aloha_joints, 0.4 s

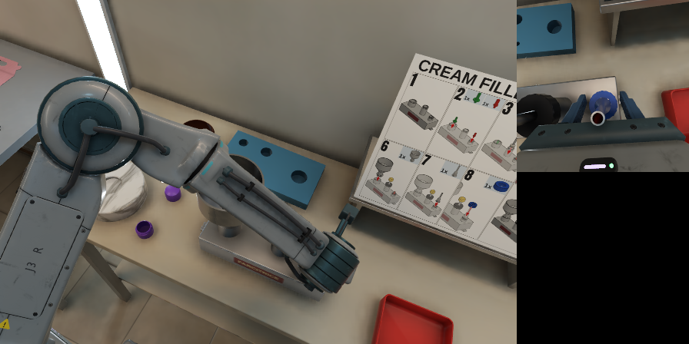R joints -12 51 -62 113 90 57 76, 552 -243 88, 45 5 -89, 10 -100 0, 62. Torso joints 548. Camera 219 -242 765, 53 26 -81, 51 -86 6
[-0.217, 0.897, -1.088, 1.967, 1.579, 1.003, 1.326, 0.56, 0.548]

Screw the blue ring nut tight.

[-0.005, 0.958, -0.987, 1.697, 1.302, 1.354, 0.764, 0.56, 0.547]
